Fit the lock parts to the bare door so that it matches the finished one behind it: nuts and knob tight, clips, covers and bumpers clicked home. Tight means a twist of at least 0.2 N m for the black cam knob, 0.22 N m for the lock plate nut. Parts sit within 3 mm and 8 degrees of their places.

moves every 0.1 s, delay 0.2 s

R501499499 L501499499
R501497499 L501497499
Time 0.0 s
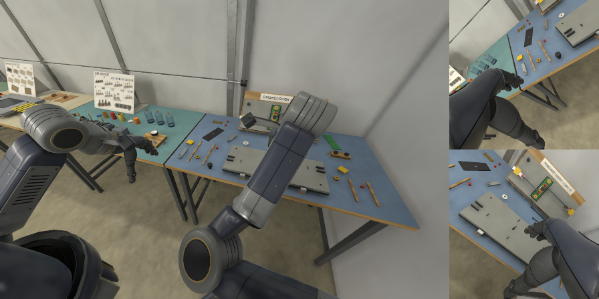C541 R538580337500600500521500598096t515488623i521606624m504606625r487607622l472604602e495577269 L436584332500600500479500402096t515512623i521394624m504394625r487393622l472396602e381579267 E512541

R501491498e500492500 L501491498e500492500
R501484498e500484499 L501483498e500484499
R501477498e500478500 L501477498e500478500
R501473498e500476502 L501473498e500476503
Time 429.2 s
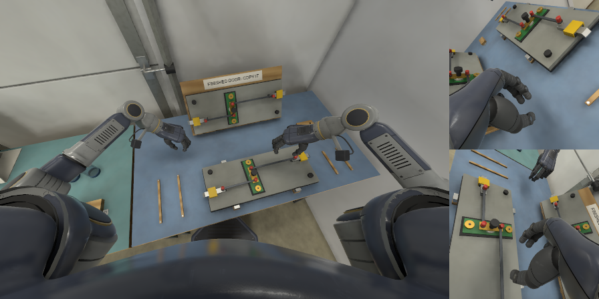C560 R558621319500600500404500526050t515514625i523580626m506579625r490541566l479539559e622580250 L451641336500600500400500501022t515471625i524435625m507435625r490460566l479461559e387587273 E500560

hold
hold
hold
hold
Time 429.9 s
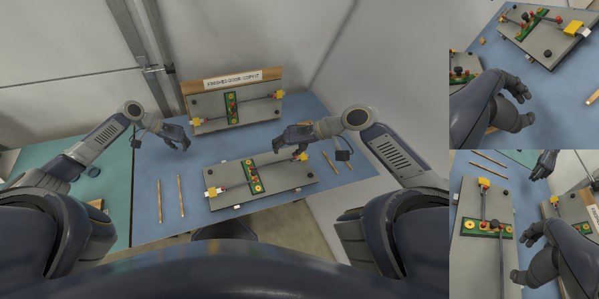C560 R558621319500600500404500526050t515514625i523580626m506579625r490541566l479539559e622580250 L451641336500600500400500501022t515471625i524435625m507435625r490460566l479461559e387587273 E500560

done
